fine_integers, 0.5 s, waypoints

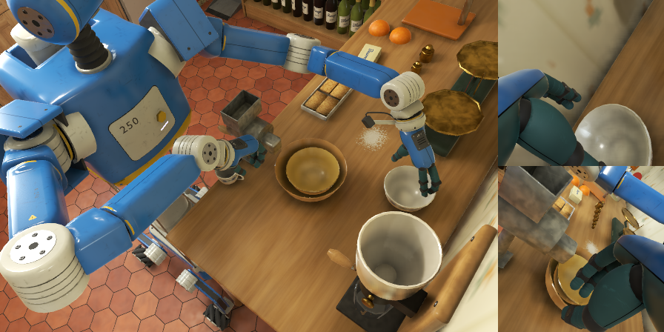R 371 85 205, 1 4 -100, 18 98 4, 22, tips 14 28 124, 21 65 125, 4 65 126. L 691 324 126, 1 -1 -100, -91 42 -2, 96, tips 15 12 123, 21 -106 124, 4 -106 125. Camera 774 -250 989, -43 36 -83, 78 61 -14
37094,8498,20452,2892,31204,642,2153,1358,2825,12434,2057,6455,12540,398,6501,12564,69064,32370,12631,-16958,26382,-299,9600,1515,1199,12309,2122,-10565,12424,412,-10619,12530

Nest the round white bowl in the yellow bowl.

37074,8475,20507,2890,31209,630,2085,1342,2839,12433,2059,6448,12542,397,6487,12514,69715,32290,10649,-16573,26526,-348,9600,1513,1195,12311,2122,-10564,12425,412,-10617,12530
